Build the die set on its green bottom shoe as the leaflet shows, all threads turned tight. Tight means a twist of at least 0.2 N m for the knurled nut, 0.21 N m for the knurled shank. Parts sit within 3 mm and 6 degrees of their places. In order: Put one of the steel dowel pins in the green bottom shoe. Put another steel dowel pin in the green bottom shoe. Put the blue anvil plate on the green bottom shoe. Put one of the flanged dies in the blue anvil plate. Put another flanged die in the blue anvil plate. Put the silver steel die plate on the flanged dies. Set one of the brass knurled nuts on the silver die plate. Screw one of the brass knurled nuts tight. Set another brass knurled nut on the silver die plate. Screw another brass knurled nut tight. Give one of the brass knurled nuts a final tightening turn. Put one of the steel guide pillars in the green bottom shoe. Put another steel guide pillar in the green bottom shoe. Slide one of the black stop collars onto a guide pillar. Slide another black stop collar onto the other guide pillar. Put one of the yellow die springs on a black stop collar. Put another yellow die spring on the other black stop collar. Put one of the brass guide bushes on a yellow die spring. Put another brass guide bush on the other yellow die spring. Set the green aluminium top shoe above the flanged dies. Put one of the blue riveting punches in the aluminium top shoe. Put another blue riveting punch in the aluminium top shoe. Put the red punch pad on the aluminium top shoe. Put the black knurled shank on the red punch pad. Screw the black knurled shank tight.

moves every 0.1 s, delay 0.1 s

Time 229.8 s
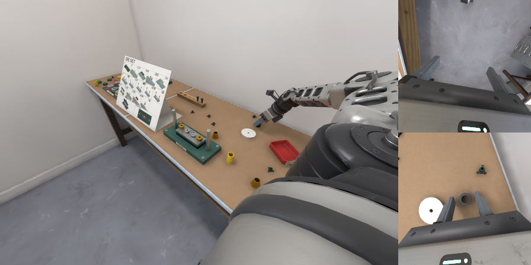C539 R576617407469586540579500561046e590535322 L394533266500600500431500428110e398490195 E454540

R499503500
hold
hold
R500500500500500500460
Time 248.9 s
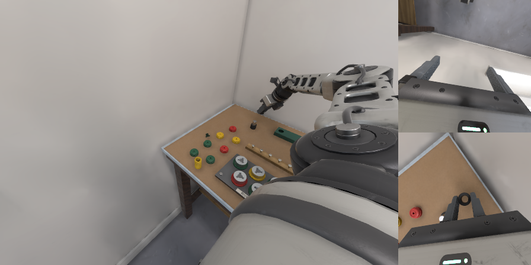C539 R580600418481587546592500538028e589531323 L394533266500600500431500428110e398490195 E454540

R478451487
R473456483
R469462477
R466467472e512492483
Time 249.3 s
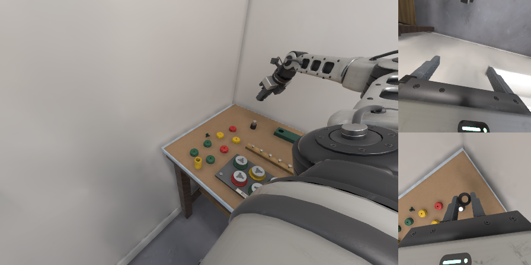C539 R572582413481587546592500538028e594527317 L394533266500600500431500428110e398490195 E454540

R465473467
R466477463
R468482460
R471485459
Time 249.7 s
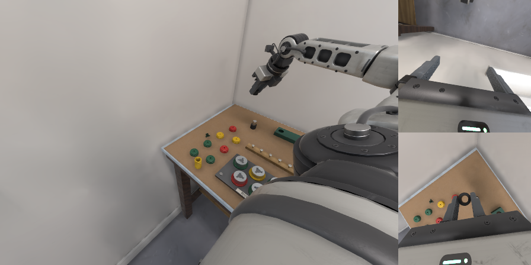C539 R557569400482587546592499538028e599522309 L394533266500600500431500428110e398490195 E454540

R479490465
R487494474
R493498486e503500494
Re501503499
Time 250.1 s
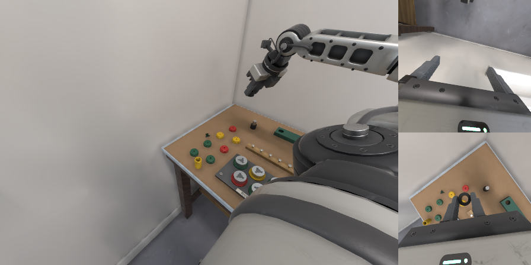C539 R548564385481587546592499538028e602519302 L394533266500600500431500428110e398490195 E454540

hold
hold
hold
B497500500
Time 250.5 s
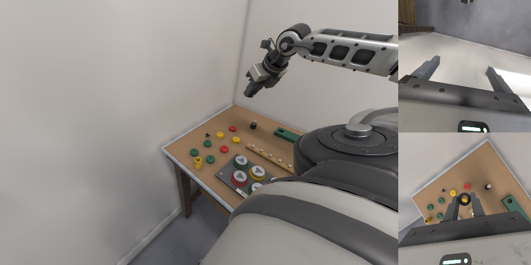C539 R548564384481587546592500539028e602519302 L394533266500600500431500428110e398490195 E454540

B492500500
B487500500
R501499499 B481500500
B476500500
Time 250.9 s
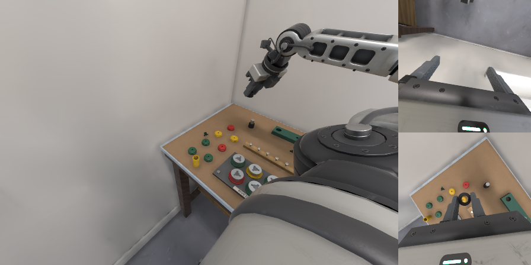C539 R548564384481587546592500539028e602519303 L394533266500600500431500428110e397490196 E454540

B471500500
B466500500
B461500500
B456500500
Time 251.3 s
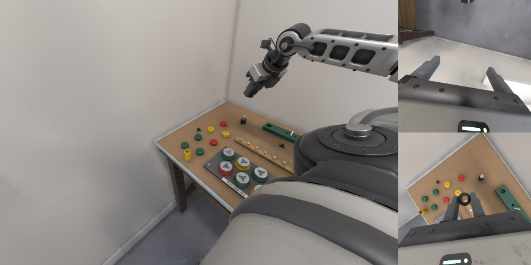C540 R548564384481587545592500539028e601519303 L394533266500600500431500428110e396490196 E454540

B452500500
B448500500
B445500500
B441500500
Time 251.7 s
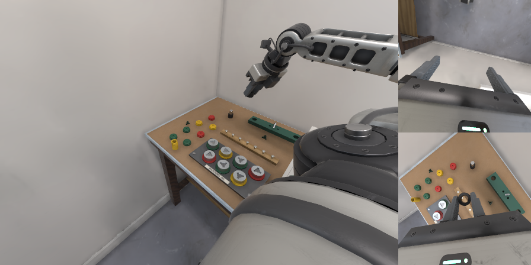C540 R548564384481587546592500539028e603519302 L394533266500600500431500428110e398490195 E454540

B437500500
B434500500
B432500500
B431500500
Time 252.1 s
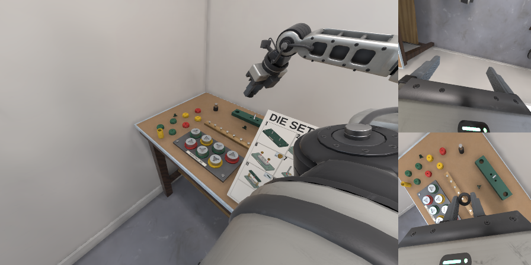C539 R548564384481587546592500539028e600519304 L394533266500600500431500428110e395490198 E454540

B429500500
B427500500
B426500500
B425500500
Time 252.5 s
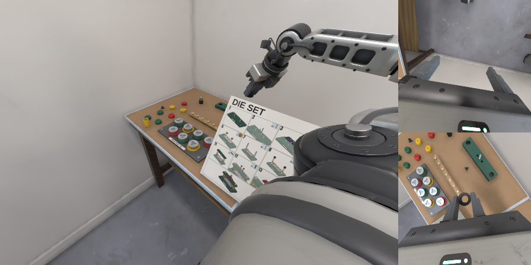C539 R548564384481587546592500539028e600519305 L394533266500600500431500428110e395490198 E454540

B425500500
B426500500
B426500499
B427500499
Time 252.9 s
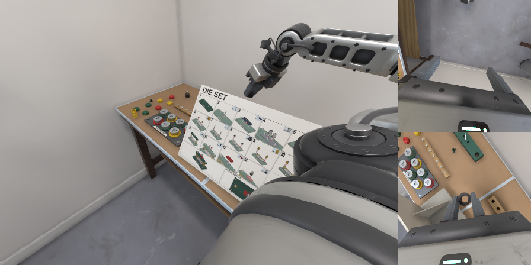C539 R548564384481587546592500539028e600519305 L394533266500600500431500428110e395490198 E454540

B429500500
B431500500
B433500500
B435500500
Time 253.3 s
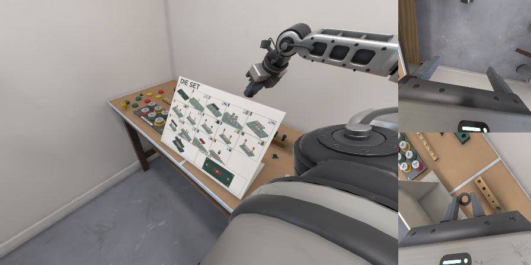C539 R548564384481587546592500539028e600519304 L394533266500600500431500428110e395490198 E454540

B438500500
B441500500
B445500500
B449500500
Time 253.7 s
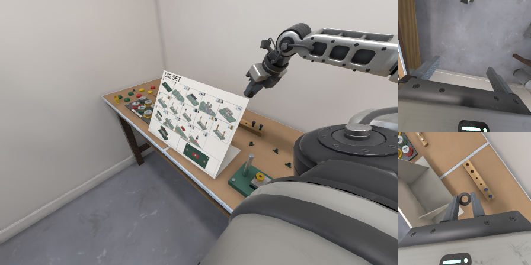C539 R548564384481587546592500539028e600519304 L393533266500600500431500428110e396490197 E454540

B453500500
B458500500
B463500500
B467500500
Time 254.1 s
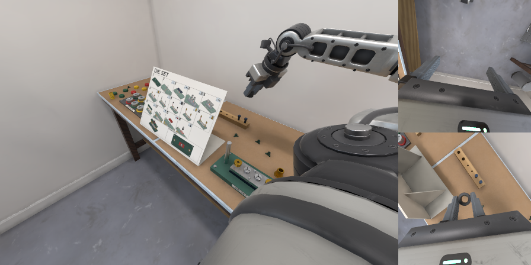C539 R548564384481587546592500539028e601519303 L393533266500600500431500428110e396490197 E454540

B472500500
B477500500
B483500500
B488500500
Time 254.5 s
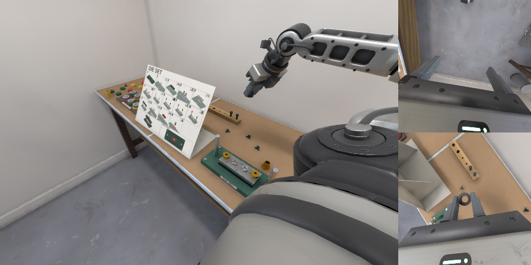C539 R548564384481587546592500539028e602519303 L393533266500600500431500428110e397490196 E454540

B493500500
hold
hold
hold
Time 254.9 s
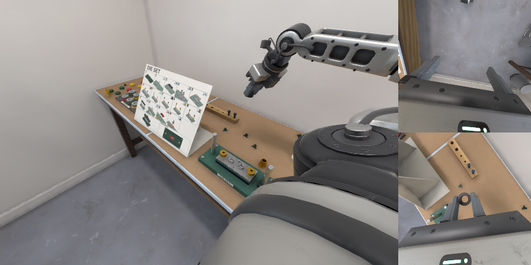C539 R548564384481587546592500539028e602519302 L393533266500600500431500428110e398490195 E454540

hold
hold
R491505492500498500500
R481510484500495500500
R471516475500493500500
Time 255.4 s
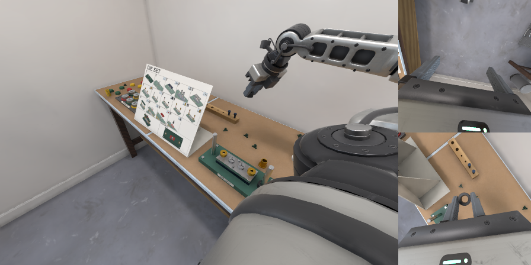C539 R546564382480587545592500540028e603519302 L393533266500600500431500428110e398490195 E454540

R465520468500492500500
R461523465500492500500
R460522465500492501500
R461522465499492501500e494508514
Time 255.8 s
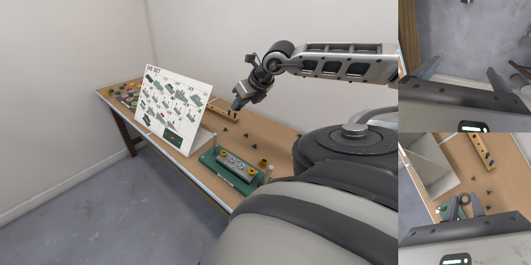C539 R530574368475587543586499551028e602518303 L394533266500600500431500428110e398490195 E454540

R463521467499492500500
R470517474500493500500
R479512481500494500500
R489506490
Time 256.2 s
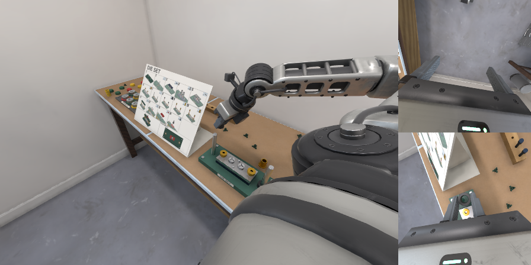C539 R516582355470587540580500560028e598522310 L394533266500600500431500428110e398490195 E454540

hold
hold
hold
hold
hold
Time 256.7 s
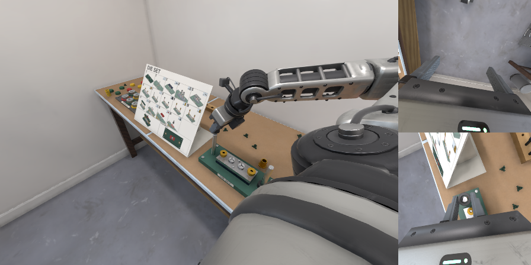C539 R514583354470587539579500561028e598522311 L394533266500600500431500428110e398490195 E454540

hold
R500500501
hold
R500500500
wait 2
R499503498
R498506497
R499508498
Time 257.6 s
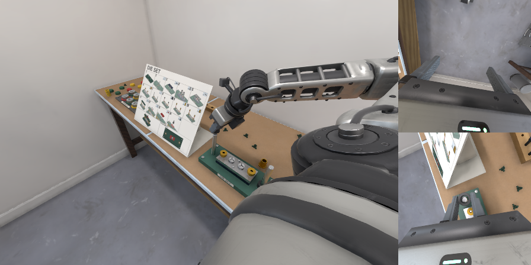C539 R514584354470587539579500561028e598522311 L394533266500600500431500428110e398490195 E454540

R500507499
R500507500
R499506500
R500504500
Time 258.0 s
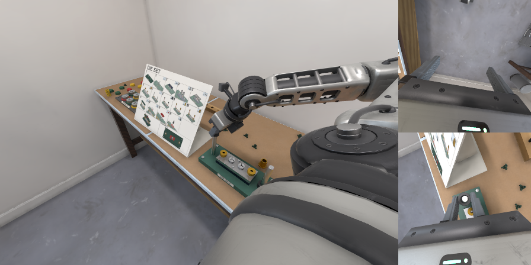C539 R513587353470587539579500561028e597523312 L394533266500600500431500428110e398490195 E454540

hold
hold
hold
R500508500
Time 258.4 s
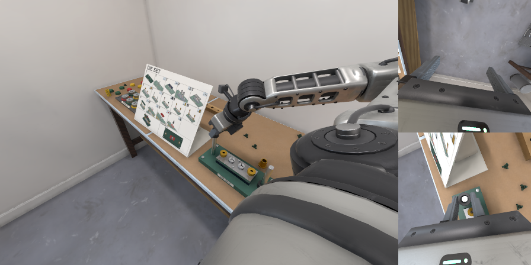C539 R513588353470587539579500561028e597523312 L394533266500600500431500428110e398490195 E454540

R500518500
R500527500
R500531500
R500534500
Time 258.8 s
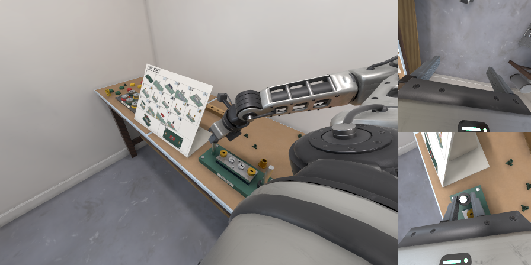C539 R513597353470587539579500561028e596524314 L394533266500600500431500428110e398490195 E454540

R500534500
R500528499
R500522500
R500515500
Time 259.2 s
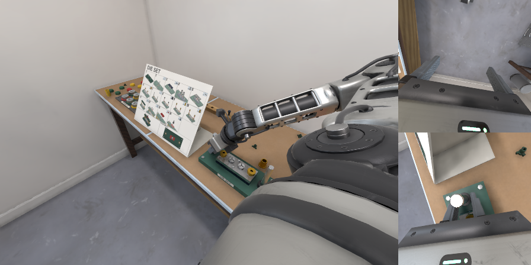C539 R513610353470587539579500561028e592527319 L394533266500600500431500428110e398490195 E454540

R500509500
hold
hold
hold
R500501500500500500510
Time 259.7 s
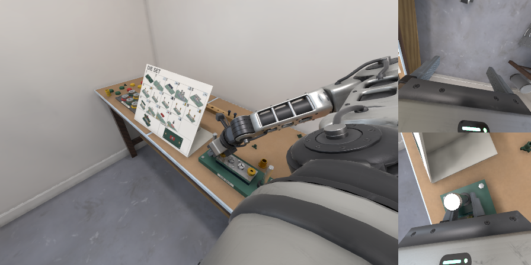C539 R513613353470587539579500561028e591529321 L394533266500600500431500428110e398490195 E454540

hold
hold
hold
R501494500
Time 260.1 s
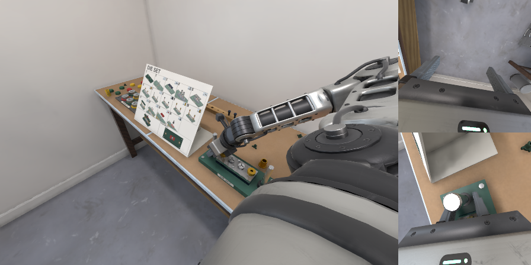C539 R513613353470587539579500561038e591529321 L394533266500600500431500428110e398490195 E454540

R501483500
R500469500
R500458500
R500452500
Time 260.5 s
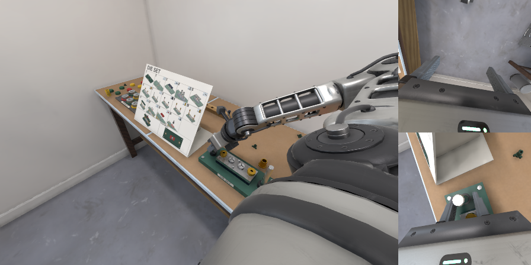C539 R513604353470587539579500561038e593526318 L394533266500600500431500428110e398490195 E454540

R499452500e510494485
R495458501
R487467502
R476472505
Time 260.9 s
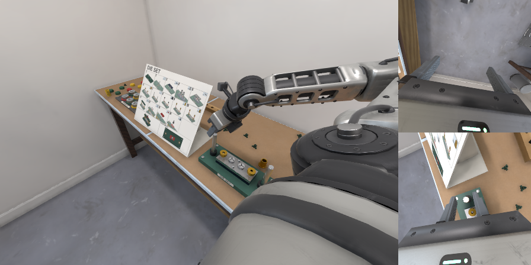C539 R512584353470587539579500561038e597523312 L393533266500600500431500428110e398490195 E454540

R466473510
R461472515
R460472519
R461472522
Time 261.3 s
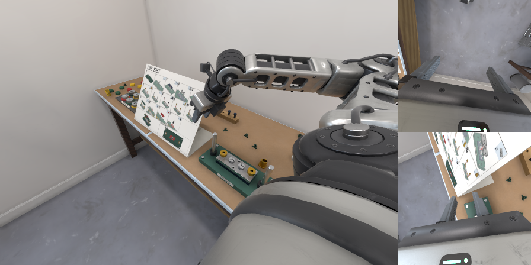C539 R497572358470587539579500561038e587530324 L394533266500600500431500428110e398490195 E454540

R464473525
R471477524
R480484520
R488490513
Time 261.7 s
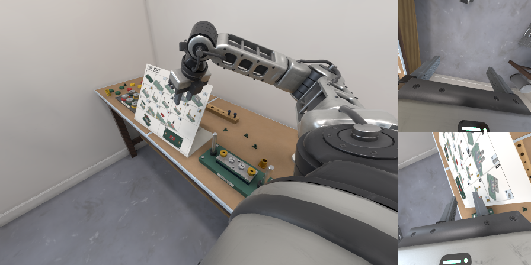C539 R483562368470587539579500561038e569537337 L394533266500600500431500428110e398490195 E454540

hold
R499499501
hold
hold
B502500500
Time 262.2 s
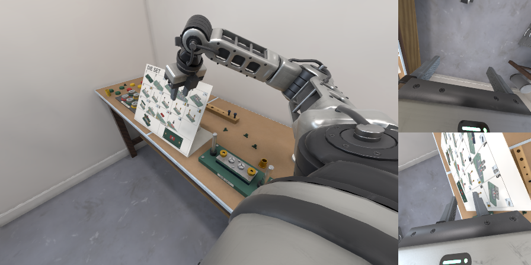C539 R481560370470587539579500561038e565537339 L394533266500600500431500428110e398490195 E454540

B506500500
B513500500
B521500500
B528500500
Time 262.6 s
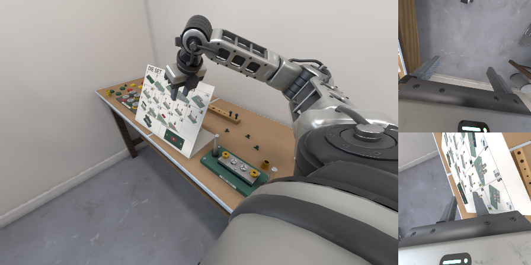C539 R481560370469587539579500561038e566537338 L393533266500600500431500428110e398490194 E454540

B534500500
B539500500
B545500500
B551500500
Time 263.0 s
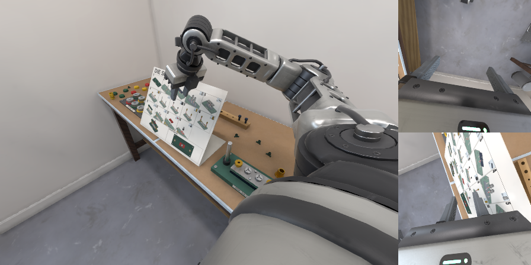C539 R481560370470587539579500561038e567537337 L393533266500600500431500428110e399490193 E454540

B556500500
B560500500
B563500500
B566500500
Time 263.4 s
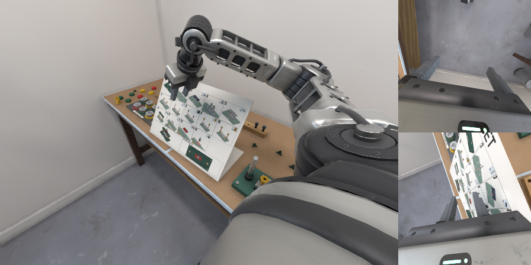C539 R481560370470587539579500561038e567537337 L393533266500600500431500428110e400490193 E454540

B569500500
B571500500
B573500500
B573500501
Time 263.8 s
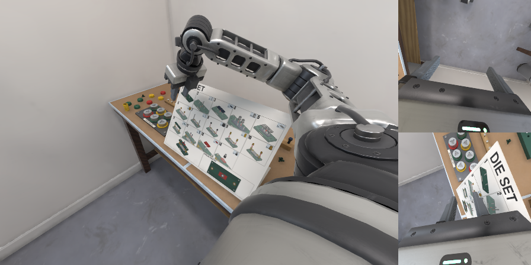C539 R481560370470587539579500561038e568537336 L393533266500600500431500428110e401490192 E454540

B573500501
B572500500
B571500500
B568500500
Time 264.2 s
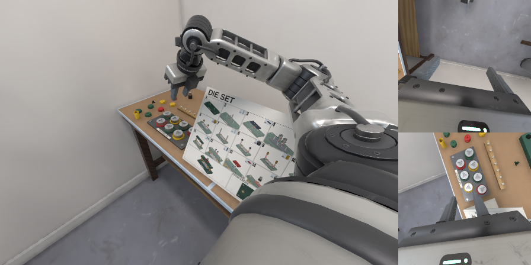C539 R481560370470587539579500561038e568537336 L394533266500600500431500428110e401490192 E454540

B566500500
B562500500
B559500500
B554500500
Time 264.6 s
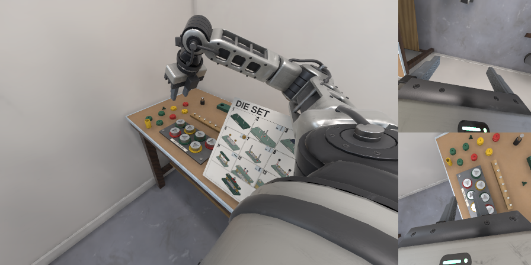C540 R481560370470587539579500561038e567537337 L394533266500600500431500428110e400490193 E454540

B549500500
B543500500
B537500500
B531500500
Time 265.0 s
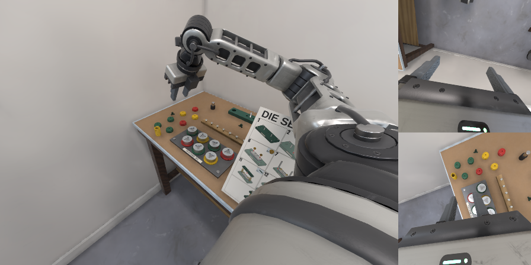C540 R481560370470587539579500561038e567537337 L394533266500600500431500428110e399490194 E454540

B525500500
B519500500
B511500500
B504500500
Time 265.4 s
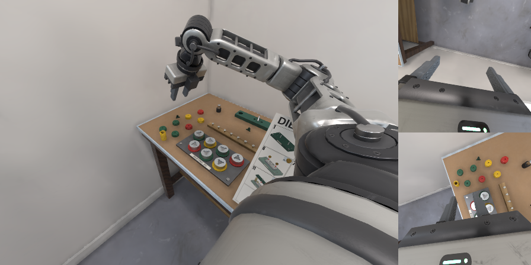C540 R481560370470587539579500561038e565537339 L394533266500600500431500428110e398490195 E454540

hold
hold
hold
hold
R495505502497500497500
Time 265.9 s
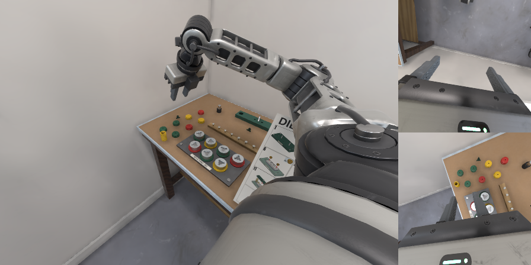C539 R481560370470587539579500561038e565537339 L394533266500600500431500428110e398490195 E454540

R489511504493500495500
R480522508489500492500
R473532512487500490507
R470540513487500490500
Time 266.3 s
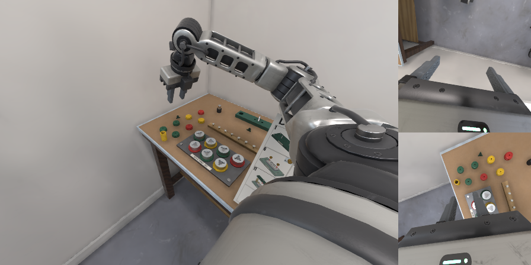C539 R477565372476592530579501561038e556539342 L394533266500600500431500428110e398490195 E454540

R471543512488500490500
R475545510489500491500
R477547510490500492500
R481549509491500493500
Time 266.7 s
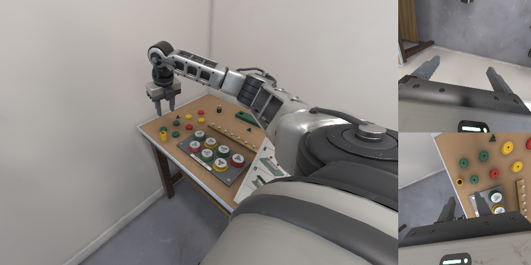C539 R465583377490599512579500561045e535544344 L394533266500600500431500428110e398490195 E454540

R485548507493500494500
R491539504496500496500
R496528502498500498500
R498515501
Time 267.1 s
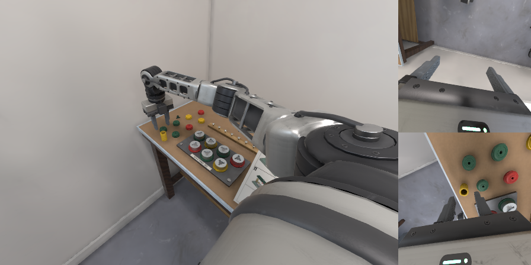C539 R458604380500600500579500561045e518550340 L394533266500600500431500428110e398490195 E454540

hold
R500500500500500500500
hold
hold
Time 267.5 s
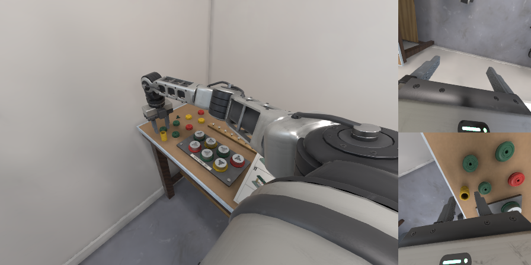C539 R458606380500600500579500561045e517550340 L394533266500600500431500428110e398490195 E454540

hold
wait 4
R501507498
R502514497
R501521498
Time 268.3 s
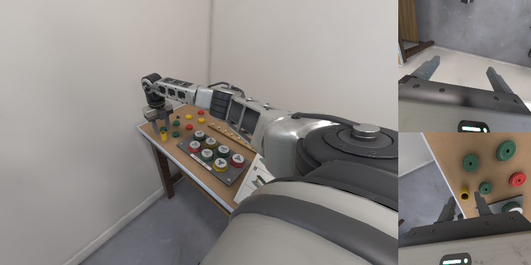C539 R458609379500600500579500561045e518552340 L394533266500600500431500428110e398490195 E454540

R500522499
R500517499
R500508500
R500503500
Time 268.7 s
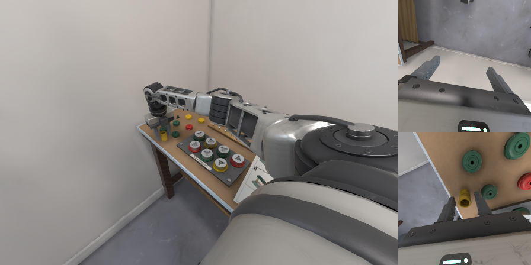C539 R458616379500600500579500561045e517554339 L394533266500600500431500428110e398490195 E454540

R500501500
R500500500500500500460
R500500500500500500460
R500500500500500500464
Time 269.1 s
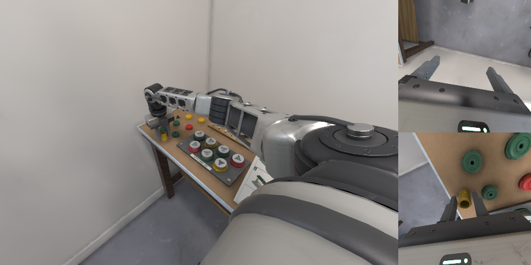C539 R458616379500600500579500561025e517555339 L394533266500600500431500428110e398490195 E454540

hold
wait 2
R500487500
R500473500
R500457501
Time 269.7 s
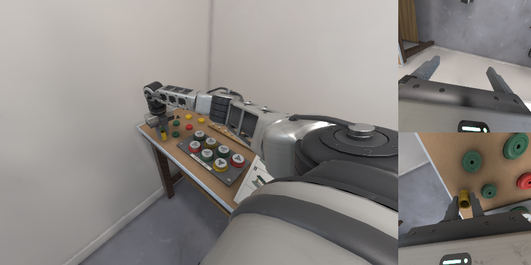C540 R458613379500600500579500561025e518554339 L394533266500600500431500428110e398490195 E454540

R500448500
R500443500
R500446500
R500456500
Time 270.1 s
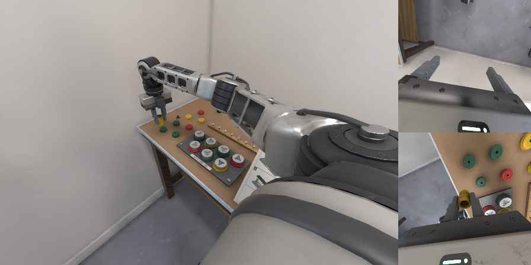C539 R458591379500600500579500561025e519545342 L394533266500600500431500428110e398490195 E454540

R500469499
R500484500
hold
hold
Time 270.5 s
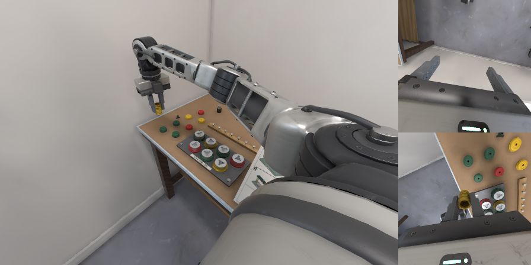C539 R458579379500600499579500561025e518539342 L394533266500600500431500428110e398490195 E454540

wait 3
B498500500
B495500500
B490500500
B484500500
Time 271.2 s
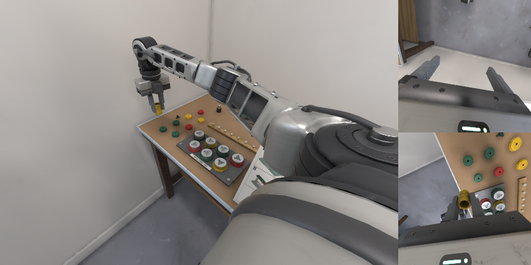C540 R458580379500600499579500561025e518539342 L394533266500600500431500428110e398490195 E454540

B478500500
B473500500
B468500500
B463500500
